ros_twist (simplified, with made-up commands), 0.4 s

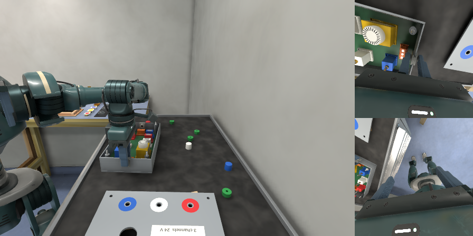R 283 51 1300, 0 0 -100, 0 -100 0, 110. L 343 333 1131, 1 1 -100, 71 -71 0, 20. Base. Camera 778 105 1457, -65 66 -37, 70 71 3

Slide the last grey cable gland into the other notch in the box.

right_twist: {linear: {x: 0.000, y: 0.000, z: 0.000}, angular: {x: 0.00, y: 0.00, z: 0.00}}
right_gripper: {position: 0.110}
left_twist: {linear: {x: 0.000, y: 0.000, z: 0.020}, angular: {x: -0.01, y: 0.00, z: 0.00}}
left_gripper: {position: 0.035}
cmd_vel: {linear: {x: 0.000, y: 0.000}, angular: {z: 0.000}}
